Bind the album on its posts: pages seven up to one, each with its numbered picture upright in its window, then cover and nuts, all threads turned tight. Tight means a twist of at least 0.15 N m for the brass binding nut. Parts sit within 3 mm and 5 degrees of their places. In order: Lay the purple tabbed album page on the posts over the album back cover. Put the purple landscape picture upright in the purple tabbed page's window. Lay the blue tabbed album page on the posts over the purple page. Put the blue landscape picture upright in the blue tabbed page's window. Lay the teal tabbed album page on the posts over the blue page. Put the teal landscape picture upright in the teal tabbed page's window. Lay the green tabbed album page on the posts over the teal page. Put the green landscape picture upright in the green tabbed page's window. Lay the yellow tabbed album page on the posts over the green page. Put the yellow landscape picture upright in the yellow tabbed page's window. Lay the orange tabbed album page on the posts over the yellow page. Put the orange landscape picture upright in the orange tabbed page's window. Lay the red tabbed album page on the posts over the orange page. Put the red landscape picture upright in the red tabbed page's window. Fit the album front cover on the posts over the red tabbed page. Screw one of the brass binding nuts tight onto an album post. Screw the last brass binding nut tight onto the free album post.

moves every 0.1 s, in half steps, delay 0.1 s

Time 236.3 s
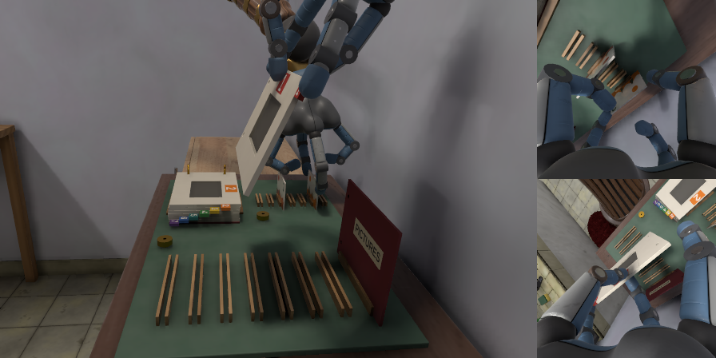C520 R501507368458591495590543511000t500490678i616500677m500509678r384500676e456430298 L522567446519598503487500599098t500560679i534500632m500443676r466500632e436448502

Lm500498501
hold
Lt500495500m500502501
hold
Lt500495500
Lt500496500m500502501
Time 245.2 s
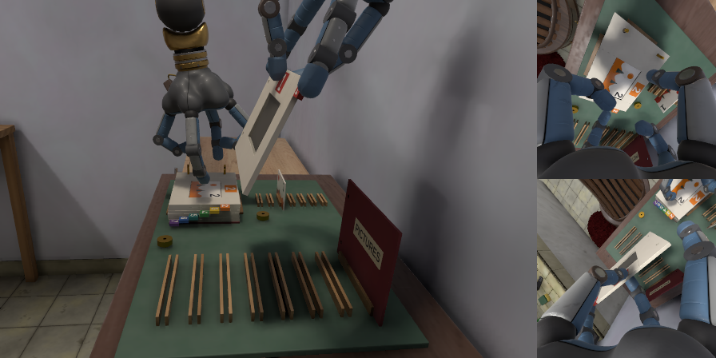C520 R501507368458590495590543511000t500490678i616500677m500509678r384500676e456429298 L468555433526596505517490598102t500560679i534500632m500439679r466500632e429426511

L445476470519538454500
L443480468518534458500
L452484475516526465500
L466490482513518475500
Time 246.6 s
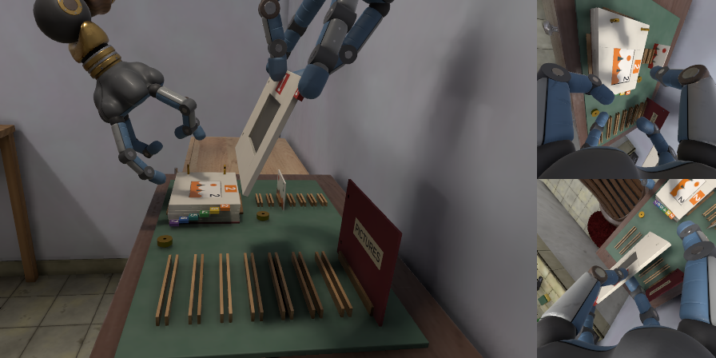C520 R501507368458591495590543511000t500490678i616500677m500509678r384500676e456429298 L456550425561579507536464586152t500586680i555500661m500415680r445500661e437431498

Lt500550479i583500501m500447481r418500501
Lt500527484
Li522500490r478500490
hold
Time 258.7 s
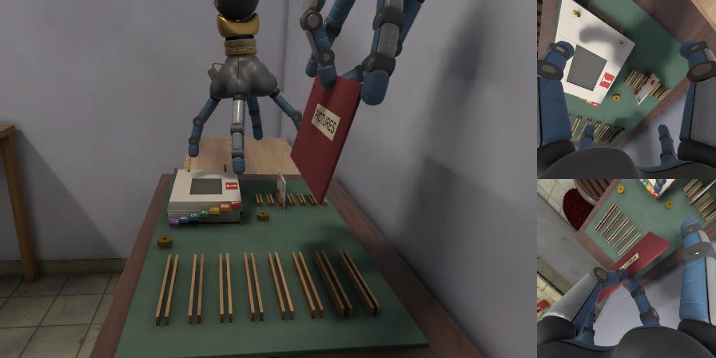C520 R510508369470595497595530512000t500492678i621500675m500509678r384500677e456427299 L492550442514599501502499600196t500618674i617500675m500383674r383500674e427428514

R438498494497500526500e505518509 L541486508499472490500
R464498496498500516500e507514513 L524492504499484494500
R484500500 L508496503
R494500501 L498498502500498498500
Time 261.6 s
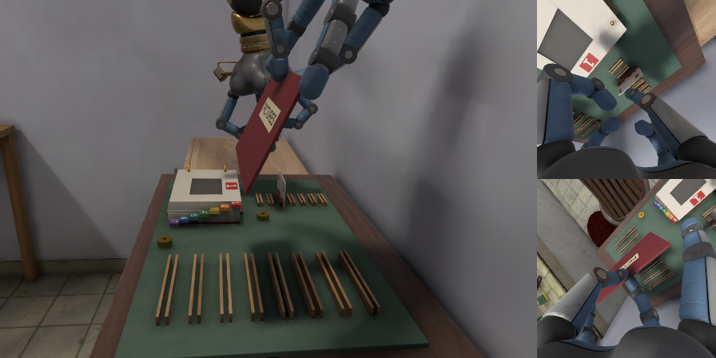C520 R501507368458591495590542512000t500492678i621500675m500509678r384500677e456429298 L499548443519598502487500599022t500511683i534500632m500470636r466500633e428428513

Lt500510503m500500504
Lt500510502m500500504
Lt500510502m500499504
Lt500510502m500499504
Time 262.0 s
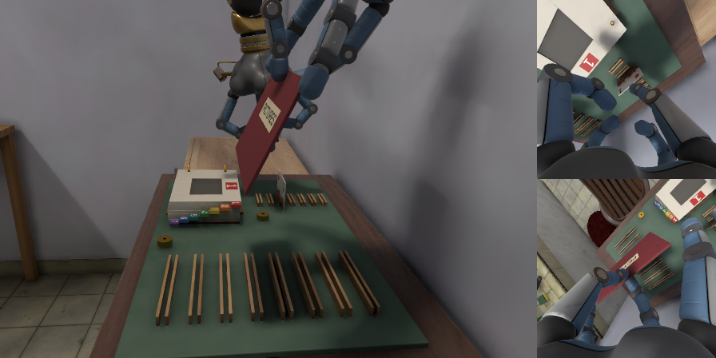C520 R501507368458591495590542512000t500492678i621500675m500509678r384500677e456429298 L499548443519598502487500599035t500524686i534500632m500470642r466500633e428428513

Lt500510501m500499504
Lt500511501m500499504
Lt500511501m500498504
Lt500510500m500498504
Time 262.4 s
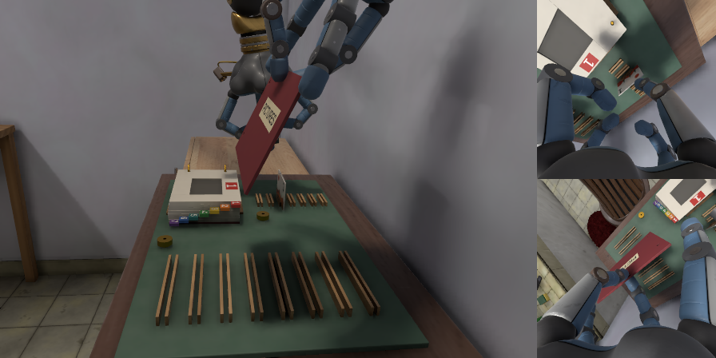C520 R501507368458591495590542512000t500492678i621500675m500509678r384500677e456429298 L499548443519598502487500599050t500538688i534500632m500468647r466500633e428428513

L502502500t500515500m500497505
L510510501t500515499m500497505
L518522502t500515499m500497505
L524534502t500515498m500497505
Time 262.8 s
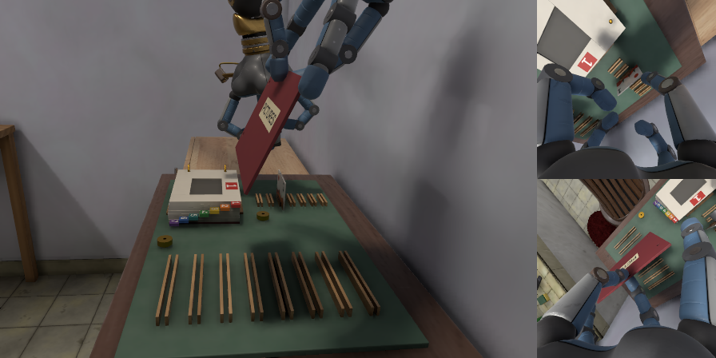C520 R501507368458591495590542512000t500492678i621500675m500509678r384500677e456429298 L500550444519598502487500599071t500555688i534500632m500465653r466500633e429431512

L524536502t500514497m500497505
L514534501t500513497m500497505
L506524501t500506497m500497505
L498514500t500499498m500497505e507516491
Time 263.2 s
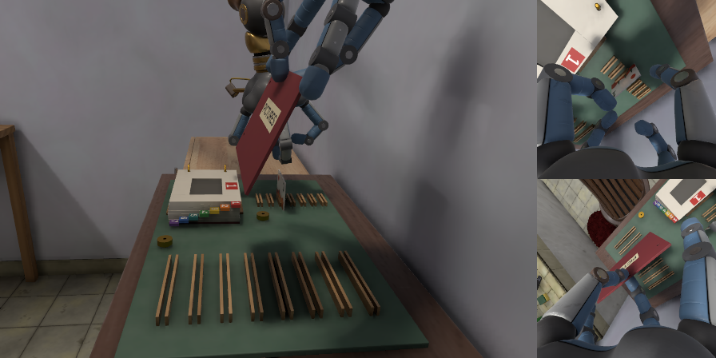C520 R501507368458591495590542512000t500492678i621500675m500509678r384500677e456429298 L505558444519598502487500599092t500572685i534500632m500461659r466500633e431437511

L498504500t500495498m500496504e505506492
Lt500493498m500496504
Lt500492497m500496504
Lt500492497m500496504
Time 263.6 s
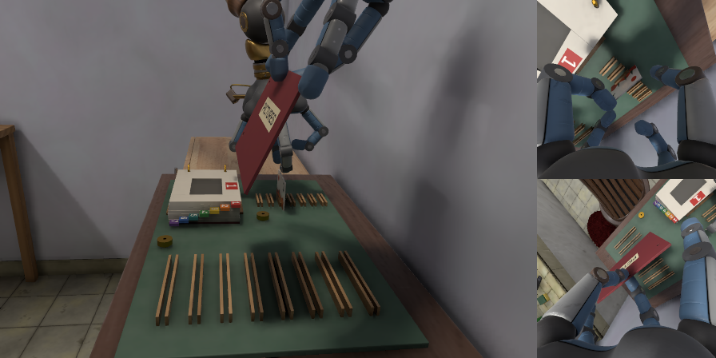C520 R501507368458591495590542512000t500492678i621500675m500509678r384500677e456429298 L505559444519598502487500599090t500566682i534500632m500457665r466500633e431437510

Lm500496504
Lm500496504
Lm500496504
Lm500499501
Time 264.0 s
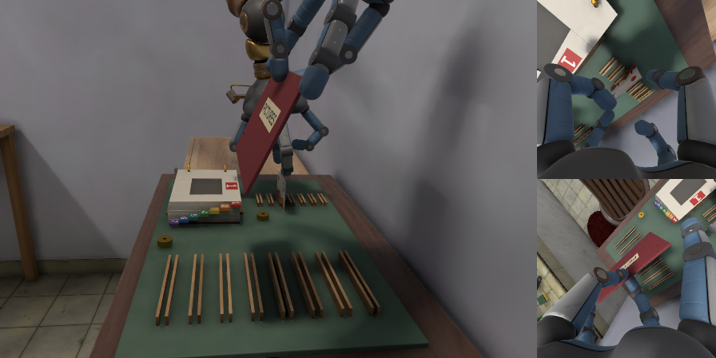C520 R501507368458591495590542512000t500492678i621500675m500509678r384500677e456429298 L505559444519598502487500599090t500560679i534500632m500451671r466500633e431437510

L498500500m500499501
L498502500m500498501
L498504500m500498501
L496504500m500498501
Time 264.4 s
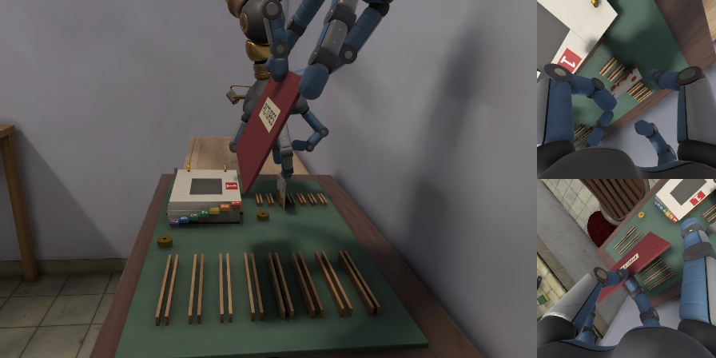C520 R501507368458591495590542512000t500492678i621500675m500509678r384500677e456429298 L505560444519598502487500599092t500560679i534500632m500449672r466500633e431438510

L496504500m500499501
L498506500m500499501
L498506500m500499501
L496506500m500499501
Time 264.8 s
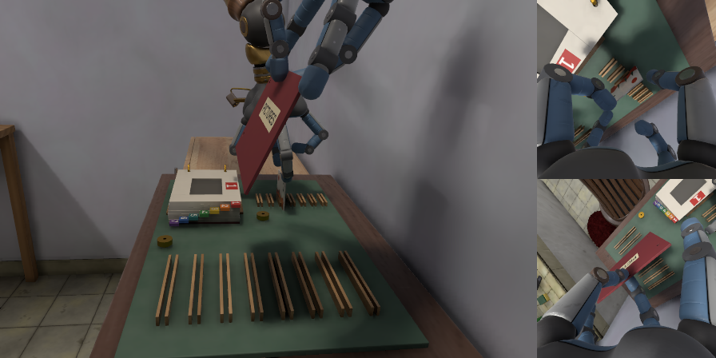C520 R501507368458591495590542512000t500492678i621500675m500509678r384500677e456429298 L505562444519598502487500599093t500560679i534500632m500447673r466500633e432439510

L496510500m500499501
L498514500m500499501
L498518500m500498501
L498516500
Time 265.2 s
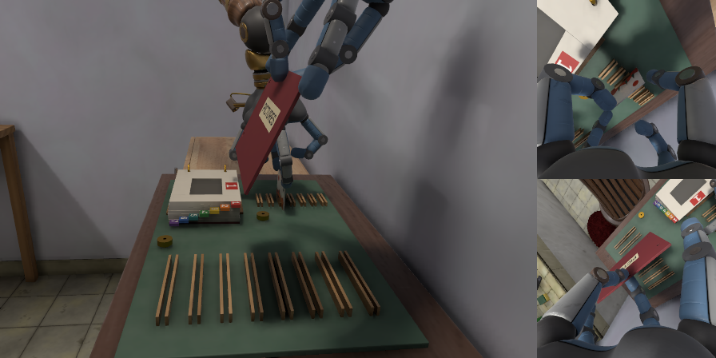C520 R501507368458591495590542512000t500492678i621500675m500509678r384500677e456429298 L505565444519598502487500599095t500560679i534500632m500446674r466500633e432442509

L498512500m500498501
L498506500
hold
Lm500499501
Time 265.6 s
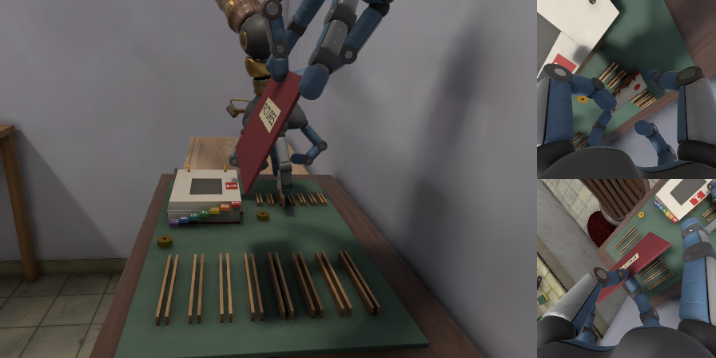C520 R501507368458591495590542512000t500492678i621500675m500509678r384500677e456429298 L505567444519598502487500599097t500560679i534500632m500443676r466500633e432443509

Lm500499501
Lm500499501
Lt500493500m500502501
Rm500469476
Lm500502501
Lm500502501
Lm500502501
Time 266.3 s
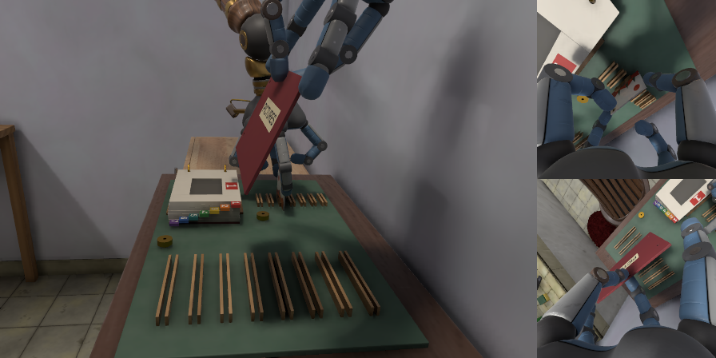C520 R501507368458591495590542512000t500492678i621500675m500509678r384500677e456429298 L505567444519598502487500599088t500553679i534500632m500445678r466500633e432443509

Lm500502501
Lm500502501
Lm500502501
Lm500502501
Lm500502501
Lt500498499
Lm499503501
Lt500497498
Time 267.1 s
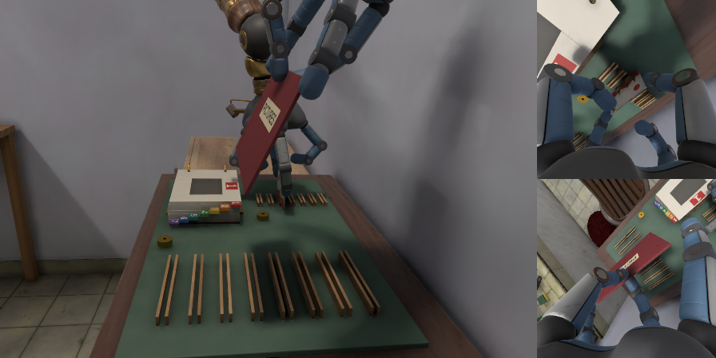C520 R501507368458591495590542512000t500492678i621500675m500509678r384500677e456429298 L505567444519598502487500599086t500553679i534500632m500447680r466500633e432443509

L498496502e505502492
L496490502m500503499e503494494
L490478499500500502500t500498500
L476466498499500508500t500498501
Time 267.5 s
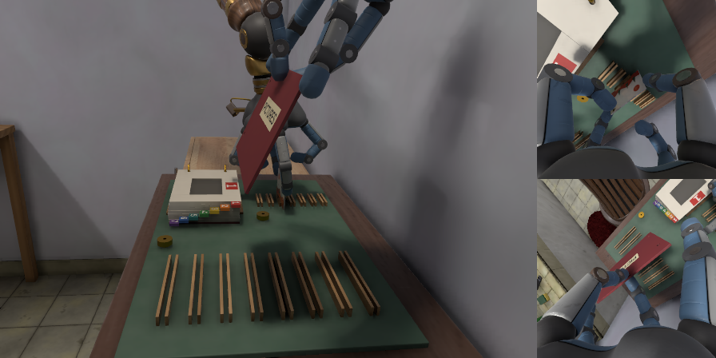C520 R501508368458591495590542512000t500492678i621500675m500509678r384500677e456430298 L505566444519598502487500599085t500552678i534500632m500447681r466500633e432441509

L460454496498500516500t500498502
L437456491498500522500e495478506
L423458484497500528500
L416464479497500532500
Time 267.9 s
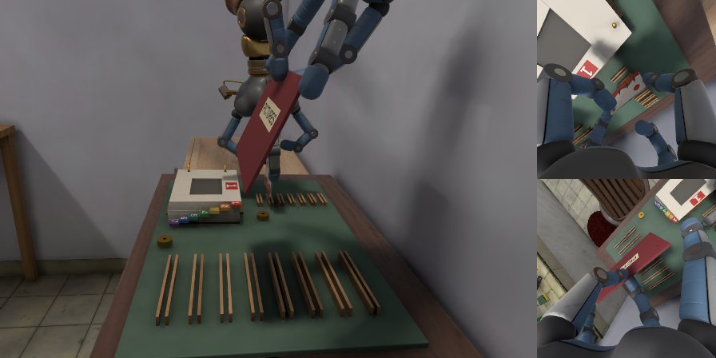C520 R501507368458591495590542512000t500492678i621500675m500509678r384500677e456429298 L494557442507600501487500599085t500552680i534500632m500447680r466500633e430435512

L410474475497500532500e502508498
L411480471497500532500e505504492
L420488472497500528500
L436496475498500524500
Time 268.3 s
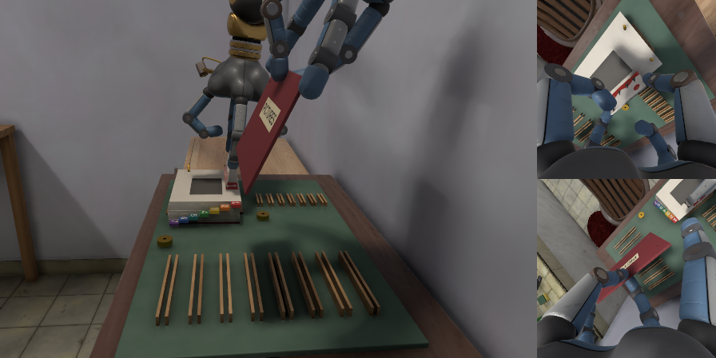C520 R501507368458591495590542512000t500492678i621500675m500509678r384500677e456429299 L475551436484599498487500599085t500552680i534500632m500447680r466500633e429435512

L457504484498500516500
L477512492499500508500
L490512497500500504500
L496506500
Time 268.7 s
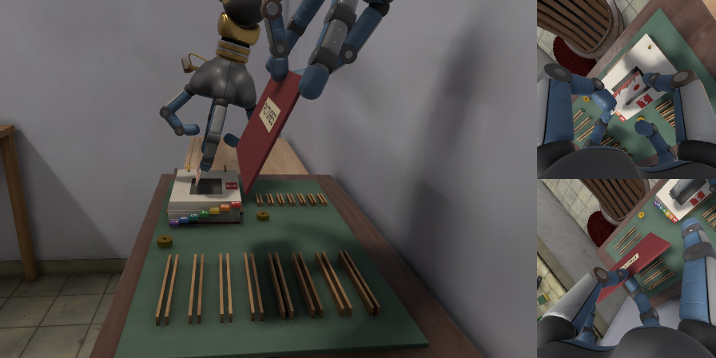C520 R501507368458591495590542512000t500492678i621500675m500509678r384500677e456429298 L467553433475597497487500599085t500552680i534500632m500447680r466500633e430438512

hold
hold
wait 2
L498504502496500504500
L498510504493502505500
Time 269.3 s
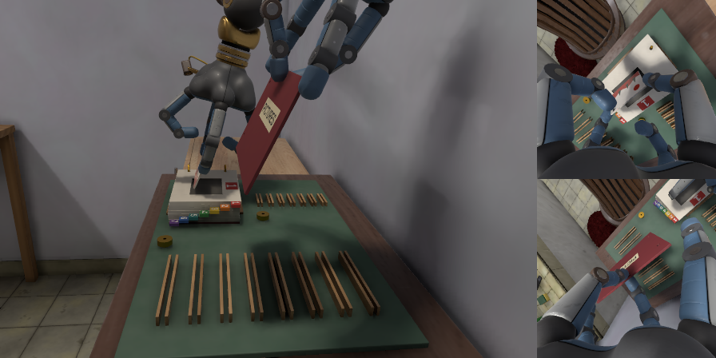C520 R501507368458591495590542512000t500492678i621500675m500509678r384500677e456429298 L467553433474597496487500599085t500552680i534500632m500447680r466500633e430439512

L497514506491502505500
L497514506493502505500e500526502
L497510506496500504500e504514500
L498504502e502506496
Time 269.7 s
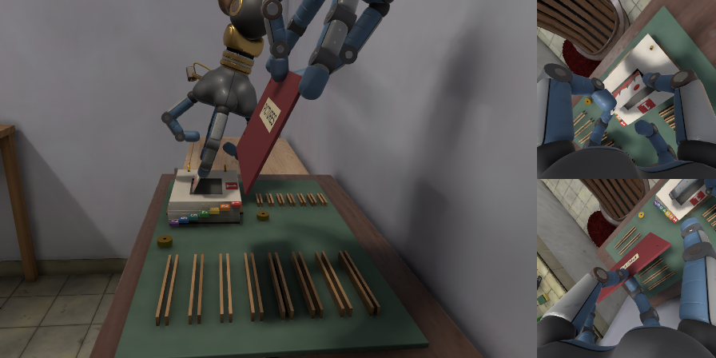C520 R501507368458591495590542512000t500492678i621500675m500509678r384500677e456429298 L467557434470595491488505599085t500552680i534500632m500447680r466500633e429443514

L500502500502500496500e505500492
L500504498507500491500e507498489
L504508496509500487500
L506510497508500485500
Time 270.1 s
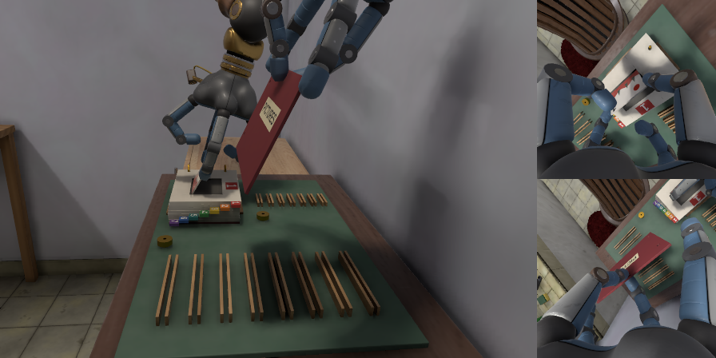C520 R501507368458591495590542512000t500492678i621500675m500509678r384500677e456429298 L468558434474596494488503599085t500552680i534500632m500447680r466500633e430442513

L506514499506500484500
L506518501504500482500
L502518500502500482500e502494496
L500516500502500482500e503490494
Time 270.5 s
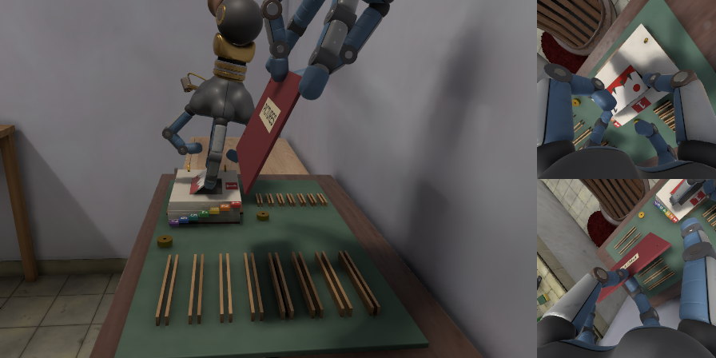C520 R501507368458591495590542512000t500492678i621500675m500509678r384500677e456429299 L470562434486599498488500599085t500552680i534500632m499447680r466500633e430440512

L498512500501500486500
L498508500501500490500
L500502500
hold
